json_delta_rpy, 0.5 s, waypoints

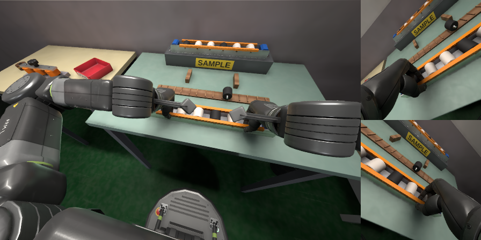R 414 -129 45, 7 1 -100, 100 0 7, 2, tips 15 35 124, 16 60 126, 6 45 63, -10 43 56, -22 41 51. L 416 135 45, 7 0 -100, -100 0 -7, 3, tips 15 -33 124, 16 -58 126, 7 -45 63, -10 -43 56, -22 -42 51. Base. Camera 161 19 388, 55 17 -82, 23 -97 -4

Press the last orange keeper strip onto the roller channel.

{"right": {"position": {"x": 0.2, "y": -0.4, "z": 62.7}, "grip": 0.34, "thumb": {"thumb_x": 0.8, "thumb_y": -22.6, "thumb_z": -0.7}, "index": {"index_x": -0.1, "index_y": 21.7, "index_z": -0.8}, "middle": {"middle_x": 0.0, "middle_y": -1.1, "middle_z": 5.5}, "ring": {"ring_x": 0.1, "ring_y": -2.0, "ring_z": 5.2}, "little": {"little_x": -0.1, "little_y": -2.2, "little_z": 5.2}}, "left": {"position": {"x": 0.7, "y": 0.8, "z": 62.3}, "grip": 0.34, "thumb": {"thumb_x": 0.2, "thumb_y": 22.1, "thumb_z": 0.0}, "index": {"index_x": -0.6, "index_y": -22.4, "index_z": -0.9}, "middle": {"middle_x": -0.9, "middle_y": 1.4, "middle_z": 9.3}, "ring": {"ring_x": 0.1, "ring_y": 2.6, "ring_z": 5.3}, "little": {"little_x": 0.7, "little_y": 2.8, "little_z": 6.8}}, "base": {"forward": 0.1, "left": -0.1, "turn_left": 0.0}}
